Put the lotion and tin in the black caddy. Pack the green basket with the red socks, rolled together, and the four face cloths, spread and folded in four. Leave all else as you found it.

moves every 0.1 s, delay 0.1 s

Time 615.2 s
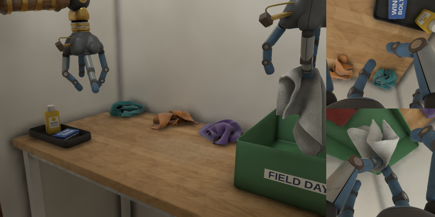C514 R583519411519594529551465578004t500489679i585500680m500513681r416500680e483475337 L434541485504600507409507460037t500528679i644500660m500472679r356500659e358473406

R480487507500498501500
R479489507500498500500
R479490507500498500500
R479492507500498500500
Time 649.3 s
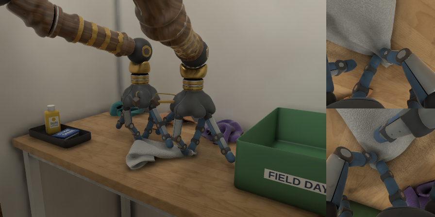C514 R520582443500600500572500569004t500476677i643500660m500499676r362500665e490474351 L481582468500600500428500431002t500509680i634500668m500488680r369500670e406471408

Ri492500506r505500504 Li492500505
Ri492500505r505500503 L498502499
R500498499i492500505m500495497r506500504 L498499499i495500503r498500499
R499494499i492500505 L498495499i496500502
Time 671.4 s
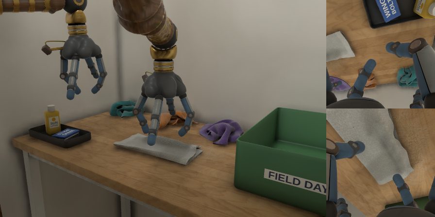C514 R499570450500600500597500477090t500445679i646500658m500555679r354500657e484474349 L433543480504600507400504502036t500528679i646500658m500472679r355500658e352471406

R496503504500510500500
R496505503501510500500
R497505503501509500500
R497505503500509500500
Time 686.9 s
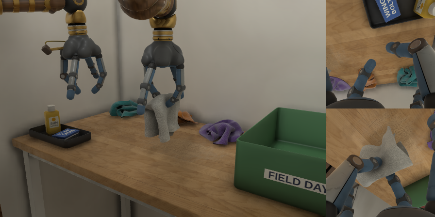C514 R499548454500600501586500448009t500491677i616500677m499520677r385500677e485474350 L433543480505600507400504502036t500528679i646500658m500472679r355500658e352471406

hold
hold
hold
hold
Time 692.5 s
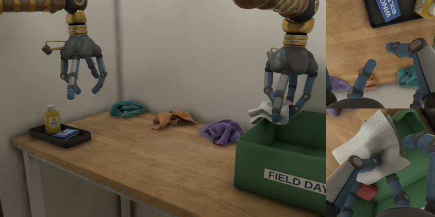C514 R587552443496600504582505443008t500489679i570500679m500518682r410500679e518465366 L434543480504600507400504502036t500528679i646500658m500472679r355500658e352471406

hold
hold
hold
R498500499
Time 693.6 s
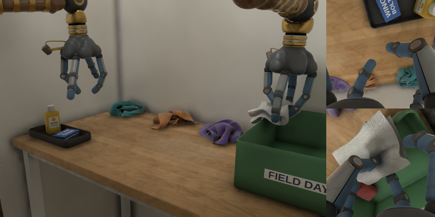C514 R587552444496600503582505443008t500489679i570500679m500517682r410500679e519465366 L433543480504600507400504502036t500528679i646500658m500472679r355500658e352471406

R502505497501500502500
R504508496501500502500
R505511495502500502500
R506513495503500503500
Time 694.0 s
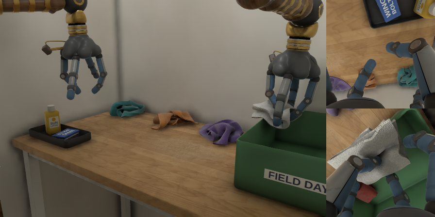C514 R588555443493600505582508444008t500489679i570500679m500517682r410500679e520464367 L433543480504600507400504502036t500528679i646500658m500472679r355500658e352471406

R507514494503500504500
R507514494503500504500
R505515495503500504500m500491496
R505515496504500505500
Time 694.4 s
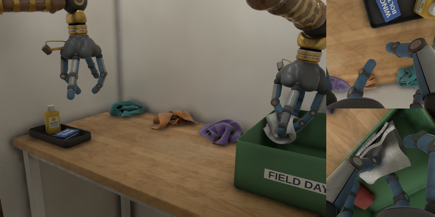C514 R591562441487599509581516444008t500489680i570500679m500517682r410500679e525462368 L434543480504600507400504502036t500528679i646500658m500472679r355500658e352471406

R505515495504500505500
R506515495504500505500
R507514494504500505500
R508512493504501504500m500492496
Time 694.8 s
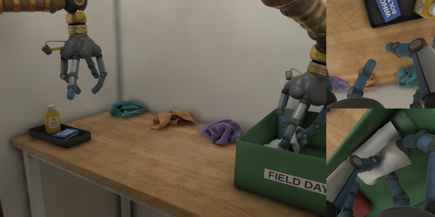C514 R594570439478597515580526446008t500488680i570500679m500516682r410500679e533457371 L434543480504600507400504502036t500528679i646500658m500472679r355500658e352471406

R509511492503501504500
R508509493503500503500
R505504496e536461522
R500500497500500501500e526466519
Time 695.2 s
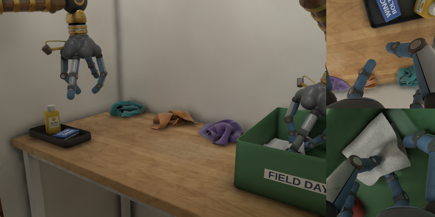C514 R597575437473594520578534447008t500488680i570500679m500515681r410500679e546445378 L434543480504600507400504502036t500528679i646500658m500472679r355500658e352471406

R499496496500500500500m500492496e513483510
Ri501500500e502496503
hold
hold
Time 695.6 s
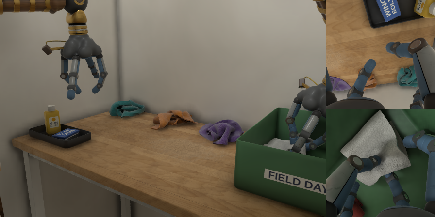C514 R598575436473594520578534447008t500488680i570500679m500515681r410500679e553436382 L434543480504600507400504502036t500528679i646500658m500472679r355500658e352471406

hold
hold
Re501499501
Re505494504
Re507491507
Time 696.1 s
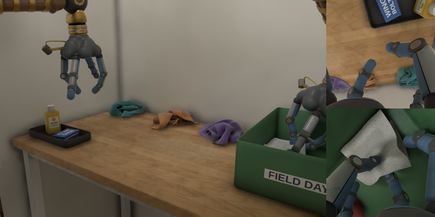C514 R598575436473594520578534447008t500488680i570500679m500515681r410500679e553436383 L434543480504600507400504502036t500528679i646500658m500472679r355500658e352471406

Re507493507
R498498499e503498503
Re500503501
hold
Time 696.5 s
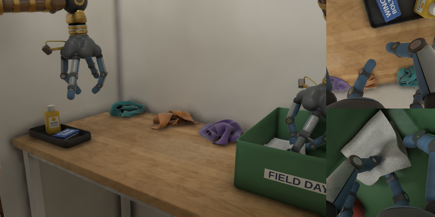C514 R598575436473594520578534447008t500488680i570500679m500515681r410500679e557432385 L434543480504600507400504502036t500528679i646500658m500472679r355500658e351472406

hold
R498497499
hold
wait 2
R498498499
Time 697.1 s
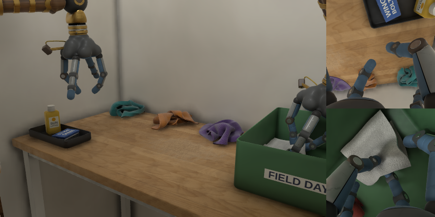C514 R598575437473594520578534447008t500488680i570500679m500515681r410500679e557432386 L434543480504600507400504502036t500528679i646500658m500472679r355500658e351473406

hold
R499498500e491516492
Re486523488
Re485523488
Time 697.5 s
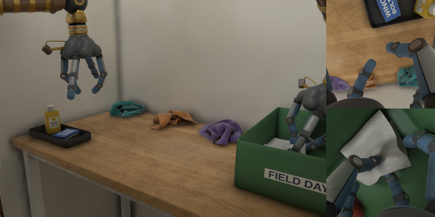C514 R599576437472594520578534447008t500488680i570500679m500515681r410500679e555434384 L434543480504600507400504502036t500528679i646500658m500472679r355500658e352473406

Re486520489
R496496498e487519490
R496495497e489516491
R496496497e492510494
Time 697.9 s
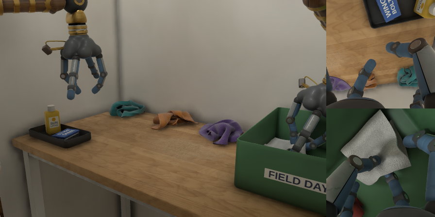C514 R598575437472594520578534447008t500488680i570500679m500515681r410500679e548444378 L434543480504600507400504502036t500528679i646500658m500472679r355500658e352473406

R497497497e496504498
Re500500501
hold
hold
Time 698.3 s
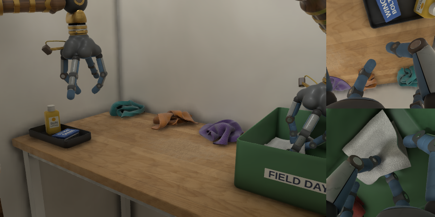C514 R598574436473594520578534447008t500488680i570500679m500515681r410500679e545448376 L434543480504600507400504502036t500528679i646500658m500472679r355500658e352473406

hold
hold
R498497499
R497496498
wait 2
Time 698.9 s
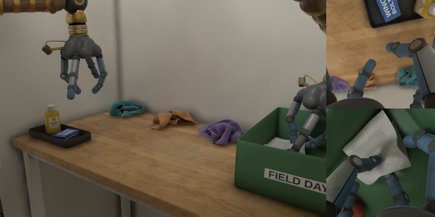C514 R598574436473594520578534447008t500488680i570500679m500515681r410500679e544450375 L434543480504600507400504502036t500528679i646500658m500472679r355500658e352473406

hold
hold
hold
Re501501501
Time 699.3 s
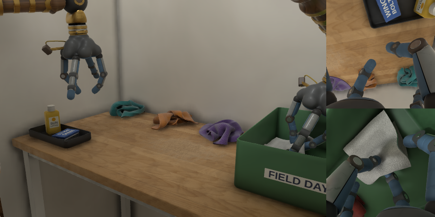C514 R598574436473594520578534447008t500488680i570500679m500515681r410500679e543450375 L434543480504600507400504502036t500528679i646500658m500472679r355500658e352473406

R498497499e497509498 Le501506502
Re493517495 L498498499e501510502
R498498499e492522494 Le503515501
Re492524494 L499499500e505518500
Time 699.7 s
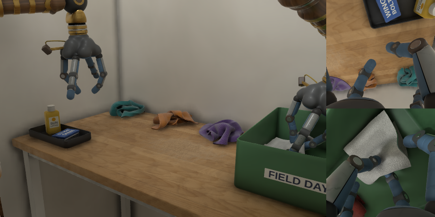C514 R598574436473594520578534447008t500488680i570500679m500515681r410500679e541455372 L433543480504600507400504503036t500528679i646500658m500472679r355500658e351475406

Re493525495 Le506520501
Re494524496 Le506520501
Re496522497 Le506520501
Re497519498 Le506519501
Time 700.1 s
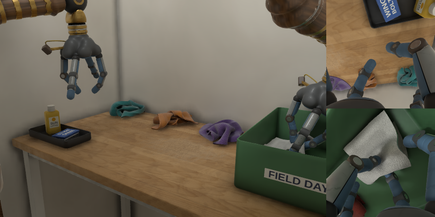C514 R598574436473594520578533447008t500488680i570500679m500515681r410500679e536467369 L434543480505600507400504503036t500528679i646500658m500472679r355500658e352483406

Re499516499 Le506516501
R499500500e500511500 Le506513501
Re502506501 L499501500
L499501500
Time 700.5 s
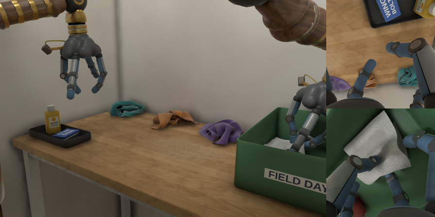C514 R598574436473594520578533447008t500488680i570500679m500515681r410500679e533476367 L433543480505600507400504503036t500528679i646500658m500472679r355500658e353490407

hold
hold
R499499499
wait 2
R499500499
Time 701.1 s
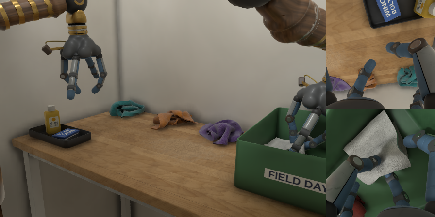C514 R598574436473594520578534447008t500488680i570500679m500515681r410500679e534476367 L433543480504600507400504503036t500528679i646500658m500472679r355500658e353490407

R500501499
R502502498
R503502497
R503503497500500500500
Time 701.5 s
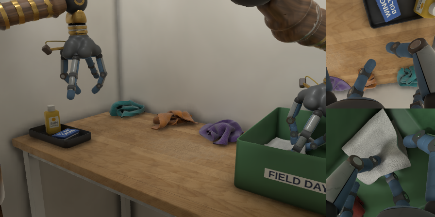C514 R598575435472594520578534447008t500488680i570500679m500515681r410500679e534476367 L433543480504600507400504502036t500528679i646500658m500472679r355500658e353490407

R503504497
R503503497
R503503497
R502502498500500500500
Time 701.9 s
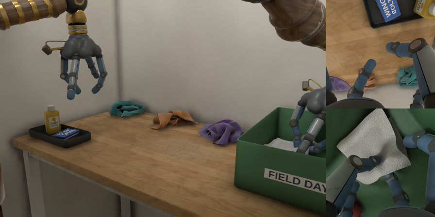C514 R600577434472594520577534447008t500488680i570500679m500515681r410500679e537474368 L434543480504600507400504502036t500528679i646500658m500472679r355500658e353490407

R501501498
hold
hold
R499499500
hold
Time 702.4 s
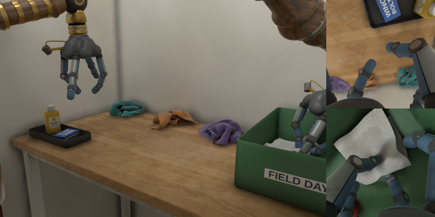C514 R601578434472594520577534447008t500488680i570500679m500515681r410500679e538473368 L433543480504600507400504502036t500528679i646500658m500472679r355500658e353490407

Rt500500499m500504500
hold
Rm500504500
Rm500504500
Rm500504500
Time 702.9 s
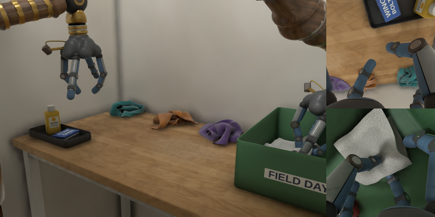C514 R601578434472594520577534447013t500487679i570500679m500520682r410500679e538473368 L433543480504600507400504502036t500528679i646500658m500472679r355500658e353490407

Rm500504500
Rm500504500
Rm500504500
Rm500504500
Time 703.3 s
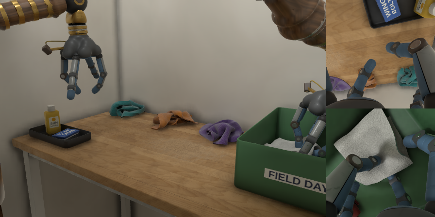C514 R601578434472594520577534447018t500488679i570500679m500525682r410500679e538473368 L434543480504600507400504502036t500528679i646500658m500472679r355500658e353490407

Rm500504500
Rm500504500
Rm500504500
Rm500504500
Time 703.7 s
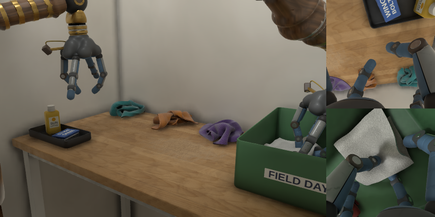C514 R601578434472594520577534447022t500488679i570500679m500530682r410500679e538473368 L433543480504600507400504502036t500528679i646500658m500472679r355500658e353490407

Rm500504500
Rm500504500
Rm500504500
R499500500m500504500
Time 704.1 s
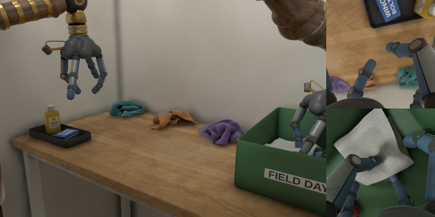C514 R601578434472594520577534447027t500488679i570500679m500534682r410500679e538473368 L433543480504600507400504502036t500528679i646500658m500472679r355500658e353490407

Rm500504499
Rm500504499
Rm500504499
R499499499m500504499
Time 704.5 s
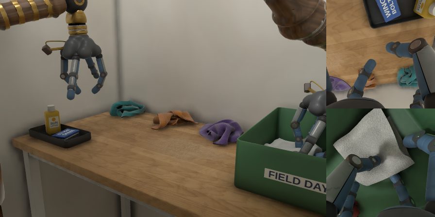C514 R601578434472594520577534447031t500488679i570500679m500539681r410500679e539473369 L433543480504600507400504502036t500528679i646500658m500472679r355500658e353490407

Rm500504499
Rm500504499
Rm500504499
Rm500504499
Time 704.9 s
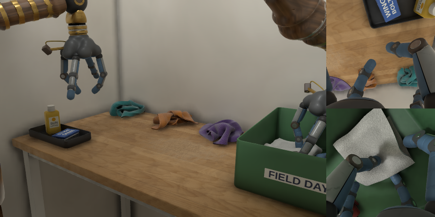C514 R601578434472594520577534447036t500488679i570500679m500544680r410500679e539473369 L433543480504600507400504502036t500528679i646500658m500472679r355500658e353490407

R500498499
R501496497499500498500
R503494495497500497500
R505492493496500495500
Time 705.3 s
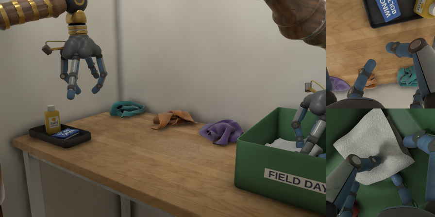C514 R602578434473594519578533446040t500488679i570500679m500547679r410500679e538473368 L434543480504600507400504502036t500528679i646500658m500472679r355500658e353490407

R506488493496500494500
R503485493496500494500
R501481495496500494500
R499480497496500494500
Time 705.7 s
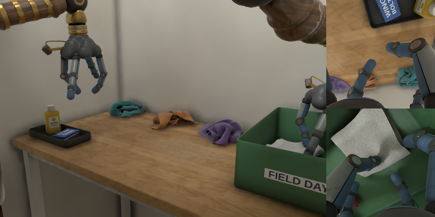C514 R605573431481597513580523445040t500488679i570500679m500547679r410500679e534477366 L434543480504600507400504502036t500528679i646500658m500472679r355500658e353490407

R499479499496500495500
R497480500496500496500
R496479501497500496500
R494480501497500497500
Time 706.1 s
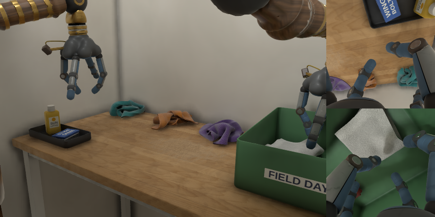C514 R605564430489599508581513443040t500488679i570500679m500547679r410500679e528480364 L433543480504600507400504502036t500528679i646500658m500472679r355500658e353490407

R493479502498500497500 L499499499
R494479503498499497500
R494480502497500498500
R494480502497500498500
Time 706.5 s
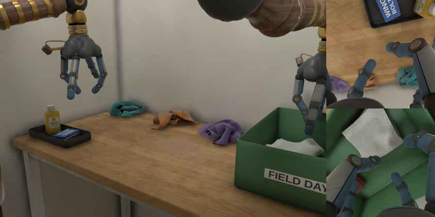C514 R603555431495600505582507444040t500488679i570500679m500547679r410500679e524482363 L433543480504600507400504502036t500528679i646500658m500472679r355500658e353490407

R494480502498500498500
R495482501498500498500
R495485501498500498500
R496488501499500498500
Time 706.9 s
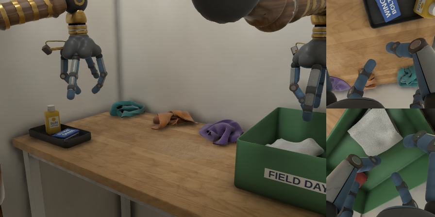C514 R601547431498600501582502443040t500488679i570500679m500547679r410500679e523483363 L433543480504600507400504502036t500528679i646500658m500472679r355500658e353490407

R497492500
hold
R499499500
hold
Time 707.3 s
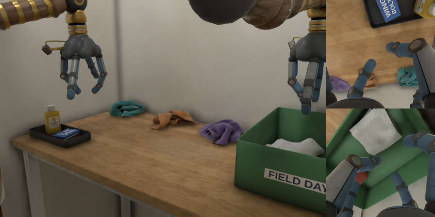C514 R600543432500600500582500443040t500488679i570500679m500547679r410500679e522483363 L433543480504600507400504502036t500528679i646500658m500472679r355500658e353490407

hold
R494499502t500485500i557500492m500496500r450500483
R489499505i576500479m500490500r444500478
R483500508t500489500m500489500r457500479
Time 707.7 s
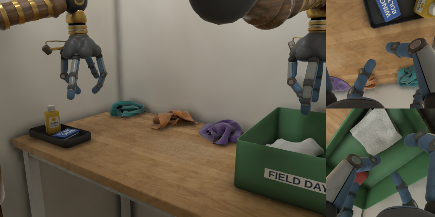C514 R599543432500600500582500443043t500484679i584500681m500547679r397500678e521483363 L434543480504600507400504502036t500528679i646500658m500472679r355500658e353490407

R479500511m500488500
R475500513500501500500m500488500
R473500514t500501499m500499499
R472500515t500506497i499500501m500494496r503500503
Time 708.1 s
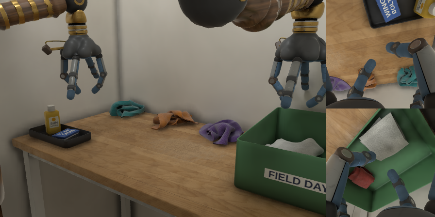C514 R590544437500600500582500442040t500474679i645500658m500533679r354500658e517484363 L433543480504600507400504502036t500528679i646500658m500472679r355500658e353490407

R472500515t500499500i501500499m500496500r499500500
R472500515500501500500t500502499i499500500m500494499r501500501
R472500515t500506497i496500503m500489496r504500503
R472501515t500512494i493500506m500483491r508500507
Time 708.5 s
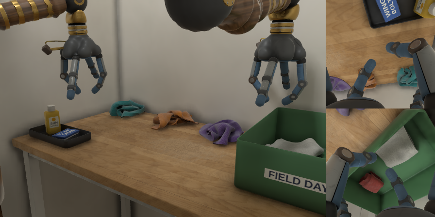C514 R578544444500600500581500441033t500475678i644500659m500528678r355500658e512486364 L433543480504600507400504502036t500528679i646500658m500472679r355500658e353490407

R472502515t500509496i493500505m500487494r508500506
R474504515t500491504i508500493m500510505r492500493
R475506516i510500491m500513508
R475508516t500490505e499500504
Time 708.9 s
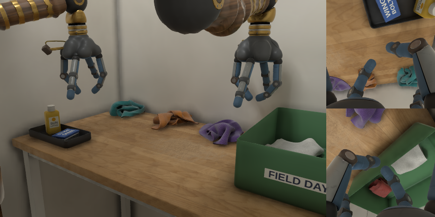C514 R567545451500600500581500441008t500486673i635500667m500514671r364500666e508487365 L433543480504600507400504502036t500528679i646500658m500472679r355500658e353490407

R476511515
R479513514
R480514515
R483517513
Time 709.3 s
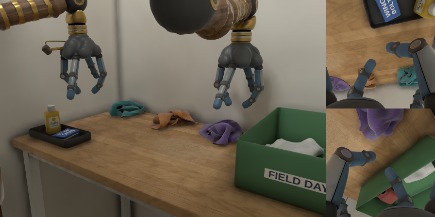C514 R556550459500600499581500441034t500473679i646500657m500526678r354500658e507487367 L433543480504600507400504502036t500528679i646500658m500472679r355500658e353491407

R487520510
R491522507
R496522504
R498518502
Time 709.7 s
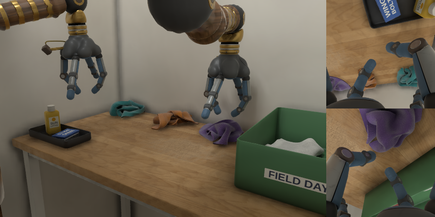C514 R550560464500600499581499441034t500473679i646500657m500527678r354500658e506486369 L433543480504600507400504502036t500528679i646500658m500472679r355500658e353491407

R498512500
R499506499
hold
hold
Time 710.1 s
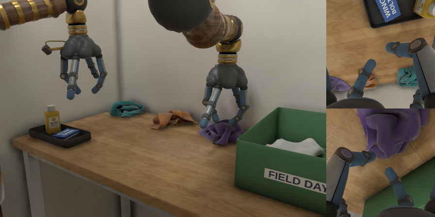C514 R549566465500600500581500441034t500473679i646500657m500527678r354500658e506486370 L433543480504600507400504502036t500528679i646500658m500472679r355500658e353491407

hold
hold
R500499499500501500500
hold
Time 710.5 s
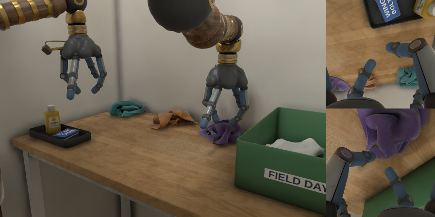C514 R549566465500600500581500441034t500473679i646500657m500527678r354500658e506486370 L433543480504600507400504502036t500528679i646500658m500472679r355500658e353491407

hold
R500502499
R500505499
R500509499
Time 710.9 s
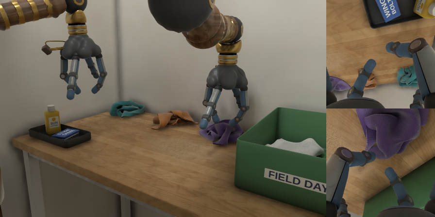C514 R549566465500600500580500441034t500473679i646500657m500527678r354500658e506486370 L433543480504600507400504502036t500528679i646500658m500472679r355500658e353491407

R500511498
R500513498
R500514498
R501514498
